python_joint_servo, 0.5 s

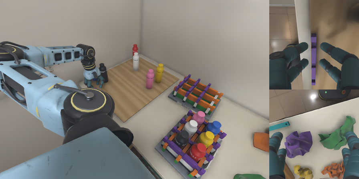R joints -8 126 23 119 -53 83 127, 378 -284 1164, 0 0 -100, 0 100 0, 112, tips 19 -66 131, 19 66 131, -19 66 131, -19 -66 131. L joints 74 131 -98 99 -82 69 -21, 133 647 954, 0 0 -100, 97 25 0, 21, tips 19 19 131, 19 -19 131, -19 -19 131, -19 19 131. Torso joints 751. Base. Head 62 45. Camera 89 73 1454, 33 62 -71, 88 -47 0
right.servo_j([-0.146, 2.206, 0.406, 2.076, -0.918, 1.443, 2.214])
right.gripper.move(0.112)
right.move_thumb(0.019, -0.066, 0.131)
right.move_index(0.019, 0.066, 0.131)
right.move_middle(-0.019, 0.066, 0.131)
right.move_ring(-0.019, -0.066, 0.131)
left.servo_j([1.297, 2.295, -1.707, 1.720, -1.427, 1.207, -0.362])
left.gripper.move(0.021)
left.move_thumb(0.019, 0.019, 0.131)
left.move_index(0.019, -0.019, 0.131)
left.move_middle(-0.019, -0.019, 0.131)
left.move_ring(-0.019, 0.019, 0.131)
torso.move(0.751)
base.move(0.000, 0.000, 0.000)
head.move(1.081, 0.785)

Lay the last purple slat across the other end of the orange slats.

right.servo_j([-0.147, 2.207, 0.406, 2.076, -0.919, 1.442, 2.215])
left.servo_j([1.300, 2.283, -1.740, 1.713, -1.437, 1.176, -0.358])
left.move_ring(-0.019, 0.018, 0.131)
